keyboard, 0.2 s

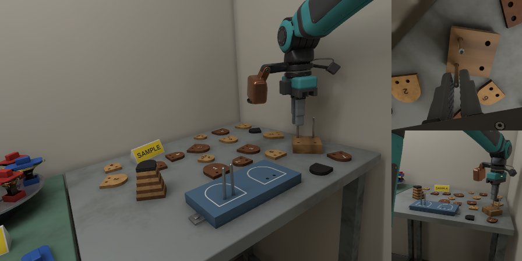R 264 186 637, 0 100 0, 3 0 -100, 10. Camera 263, -3 28 96, 99 11 0

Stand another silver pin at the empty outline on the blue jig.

> x10
